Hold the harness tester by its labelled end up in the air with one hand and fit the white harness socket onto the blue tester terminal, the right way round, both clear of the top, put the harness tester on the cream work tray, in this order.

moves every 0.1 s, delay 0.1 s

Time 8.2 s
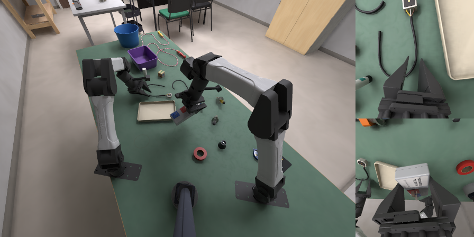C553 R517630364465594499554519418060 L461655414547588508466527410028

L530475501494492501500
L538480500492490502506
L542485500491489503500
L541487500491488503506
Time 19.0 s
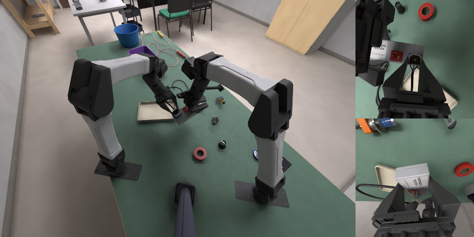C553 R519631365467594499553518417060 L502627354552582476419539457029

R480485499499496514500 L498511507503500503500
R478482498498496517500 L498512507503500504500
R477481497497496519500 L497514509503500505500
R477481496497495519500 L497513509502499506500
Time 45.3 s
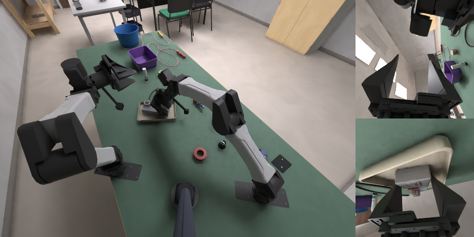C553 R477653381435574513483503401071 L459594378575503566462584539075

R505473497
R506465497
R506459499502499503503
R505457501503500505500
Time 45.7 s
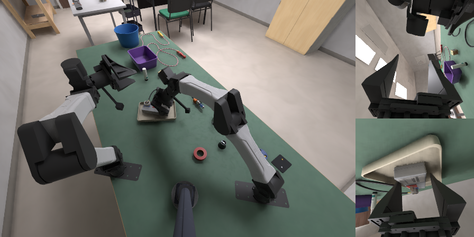C553 R479649380436575512484502401071 L459594378575503566462584539075

R504459500503501505500
R502467499503501505500
R502477498
R502487498
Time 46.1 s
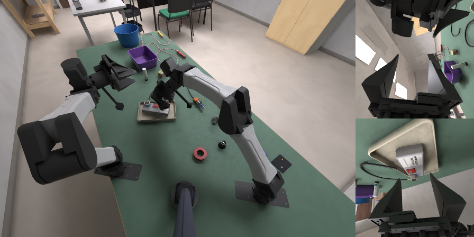C553 R480636380432572515483504402071 L459594378575503566462584539075

hold
hold
R501492500
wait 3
R504488497
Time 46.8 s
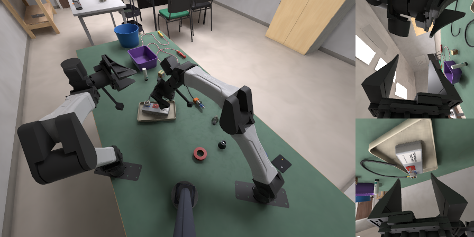C553 R480635380432572515483505402074 L459594378575503566462584539075

R510484493
R520477486
R528471481
R531467479
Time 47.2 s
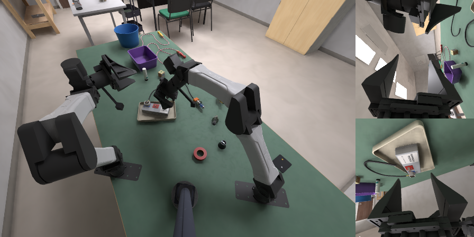C553 R486631376432572515482504402074 L459594378575503566462584539075

R530468480
R523476484
R517484488
R510492493
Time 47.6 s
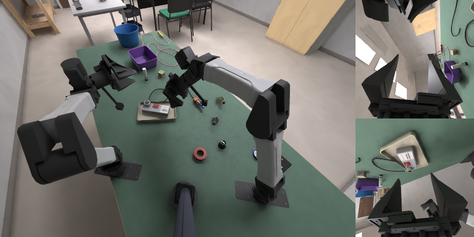C553 R496621369431571516482505402074 L459594378575503566462584540075

R505495496
hold
hold
hold
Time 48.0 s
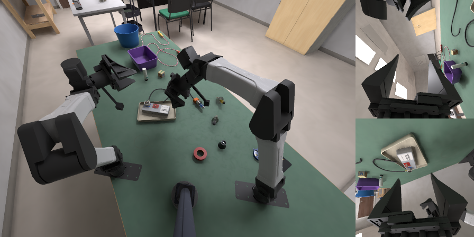C553 R497620369432571516482504402074 L459594378575503566462584540075

R502495497
hold
hold
hold
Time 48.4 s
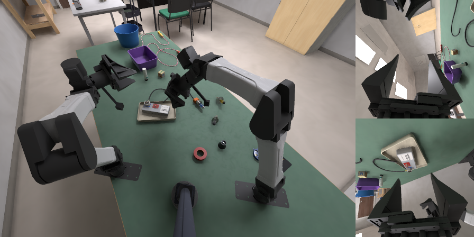C553 R497620368432571516482504402074 L459594378575503566462584540075

hold
hold
hold
hold
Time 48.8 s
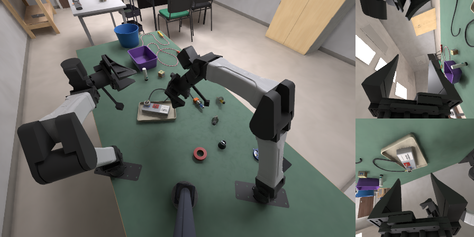C553 R497620368432571516482504402074 L459594378575503566462584540075

done
